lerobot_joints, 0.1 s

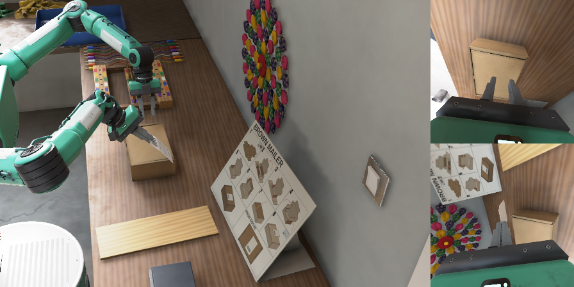R joints 128 47 -114 126 68 -68 173, 588 -182 1012, 71 2 -70, -70 -2 -71, 0. L joints 116 30 -110 93 122 -65 147, 611 60 950, 1 -34 -94, 100 3 0, 29. Torso joints 483. Base. Camera 478 -1476 1963, 20 77 -60, 97 -23 3
{"right_j1.pos": 128.3, "right_j2.pos": 46.6, "right_j3.pos": -113.9, "right_j4.pos": 125.6, "right_j5.pos": 68.1, "right_j6.pos": -68.5, "right_j7.pos": 172.6, "right_grip.pos": 0, "left_j1.pos": 115.5, "left_j2.pos": 29.8, "left_j3.pos": -110.2, "left_j4.pos": 93.5, "left_j5.pos": 122.0, "left_j6.pos": -65.2, "left_j7.pos": 147.3, "left_grip.pos": 26, "t1.pos": 483.5, "forward.pos": 0.0, "left.pos": 0.0, "turn_left.pos": 0.0}

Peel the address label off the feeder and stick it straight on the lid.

{"right_j1.pos": 115.1, "right_j2.pos": 43.0, "right_j3.pos": -99.3, "right_j4.pos": 124.0, "right_j5.pos": 63.8, "right_j6.pos": -77.9, "right_j7.pos": 173.2, "right_grip.pos": 0, "left_j1.pos": 115.5, "left_j2.pos": 29.9, "left_j3.pos": -110.2, "left_j4.pos": 93.5, "left_j5.pos": 122.0, "left_j6.pos": -65.2, "left_j7.pos": 147.3, "left_grip.pos": 26, "t1.pos": 483.5, "forward.pos": 0.0, "left.pos": -0.1, "turn_left.pos": 0.0}
